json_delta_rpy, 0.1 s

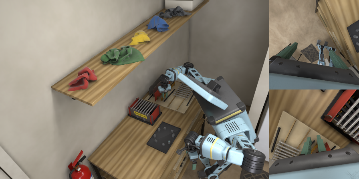R 362 -433 989, 1 0 -100, 99 12 1, 20. L 365 318 1085, 0 0 -100, 0 -100 0, 110. Base. Camera 643 1025 2275, 0 -79 -62, -98 11 -14

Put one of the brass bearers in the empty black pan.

{"right": {"position": {"x": -2.1, "y": -13.6, "z": -7.2}, "rotation": {"roll": 0.1, "pitch": 0.0, "yaw": -4.3}}}
